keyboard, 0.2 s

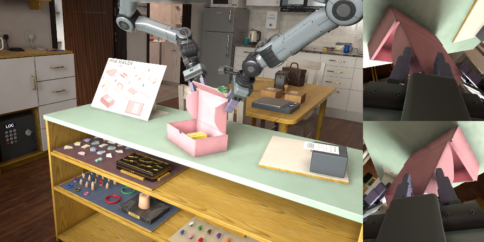R 198 318 1239, -28 83 49, -8 49 -87, 44. L 97 318 1419, 28 83 -48, 79 -48 -37, 44. Base. Camera 509, 1 30 95, 100 -4 0

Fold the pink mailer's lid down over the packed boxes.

R> a18 f5 s5 x1 L> a13 f6 s12 x1
